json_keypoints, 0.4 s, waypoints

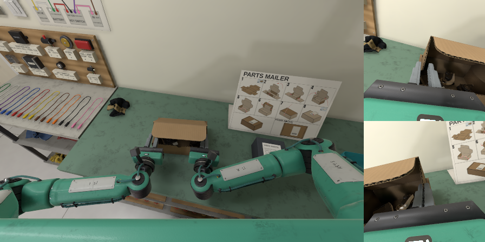R 502 -97 113, 99 -14 -8, -14 -99 -3, 2. L 503 120 117, 99 -9 -11, -9 -100 4, 17. Base. Head 0 50. Camera 131 0 668, 64 0 -77, 0 -100 0
{"right": {"points": [383.1, -80.4, 122.4, 503.1, -85.8, 113.4, 500.0, -107.7, 112.7]}, "left": {"points": [384.0, 130.6, 130.7, 501.1, 101.3, 117.9, 504.4, 137.7, 116.5]}, "base": [0.0, 0.0, 0.000], "head": [0.001, 0.873]}

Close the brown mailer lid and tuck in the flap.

{"right": {"points": [384.3, -79.7, 122.2, 504.1, -87.1, 113.0, 501.2, -106.8, 112.5]}, "left": {"points": [392.8, 176.7, 200.7, 491.6, 130.8, 145.1, 501.6, 177.2, 144.8]}, "base": [0.1, -0.2, 0.000]}
